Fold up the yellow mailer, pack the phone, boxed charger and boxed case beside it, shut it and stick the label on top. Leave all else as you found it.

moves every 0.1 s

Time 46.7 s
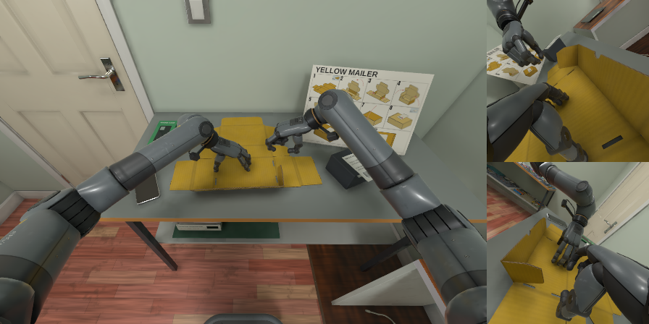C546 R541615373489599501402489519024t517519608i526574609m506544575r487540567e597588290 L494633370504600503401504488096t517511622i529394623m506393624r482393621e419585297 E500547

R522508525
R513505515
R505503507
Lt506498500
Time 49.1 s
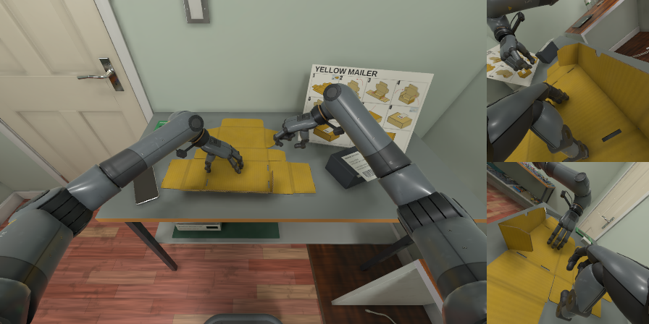C546 R547617380489599502402489519024t517519608i526574609m506544575r487540567e595585293 L485633368502600501400502497096t521505623i529394623m506387624r482393621e415584295 E500547

L493509500499501502500t499503499m500512502
Lm500513502
R500501501 Lt498503500m500513502
R501501501 L497509500t498502500m500514502
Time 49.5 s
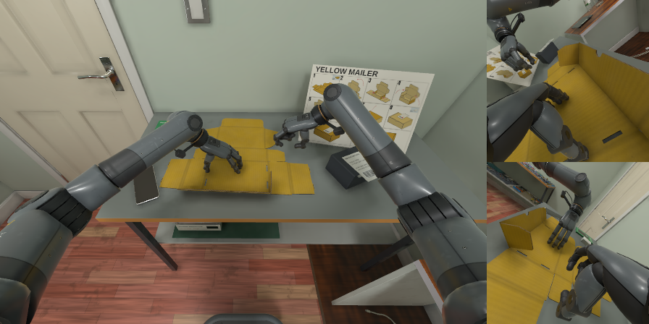C546 R547617380490599502402489519024t517519608i526574609m506544575r487540567e595585293 L485633368502600501400502498096t520507623i529394623m506390624r482393621e415584295 E500547

Lt497502500m500514502
Lm500514502
R499502501 Lt496500500
Lm500514502
Lt496500499
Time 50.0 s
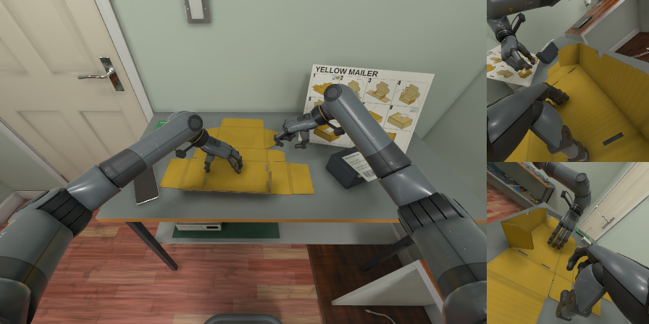C546 R547617379490599502402489519024t517519608i526574609m506544575r487540567e595585293 L485633368503600501400503498096t520508623i529394623m506391624r482393621e415584295 E500547

Lt496500499m500514502
Lt495500499
Lt495499500m500514502
Lm500514502
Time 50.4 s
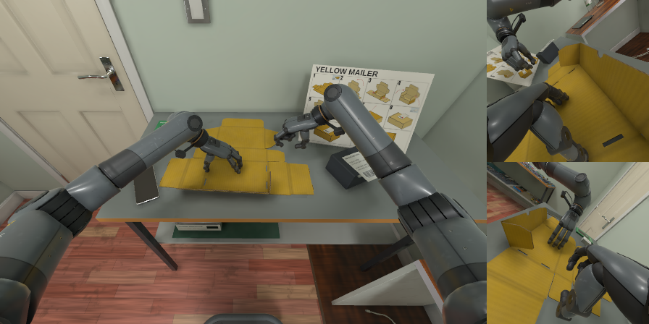C546 R547617379490599502402489519024t517519608i526574609m506544575r487540567e595585293 L485633368503600501400503498096t518509622i529394623m506392624r482393621e415584295 E500547

hold
Lm500514503
R498509508500504500500 Lt495498500
R496520518500510501500 Lm500515503
R495530524500513502500
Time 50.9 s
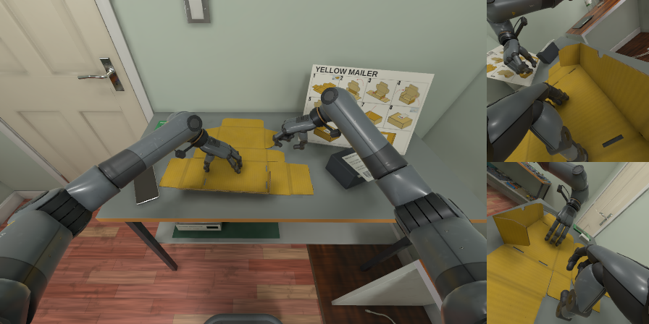C546 R547621383489599502404489526024t517519608i526574609m506544575r487540567e593586294 L485633369503600501400503497096t518509622i529394623m506392624r482393621e415584295 E500547

R495535526501514502500
R495536520501510502500
R495531510500505501500 Lt495498500
R497521504
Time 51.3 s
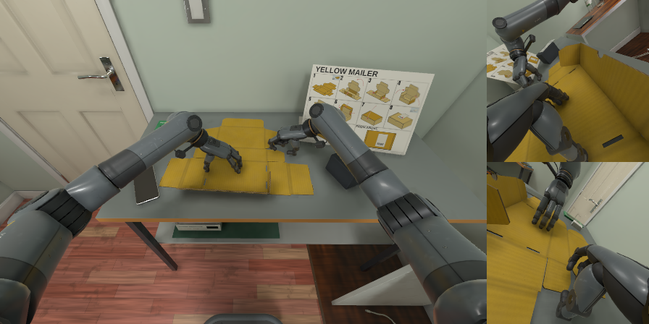C546 R545635390487599504409486540024t517519608i526574609m506544575r487540567e587589295 L485633368503600501400503497096t518509622i529394623m506392624r482393621e415584295 E500547

R499510501
hold
R499501501
hold
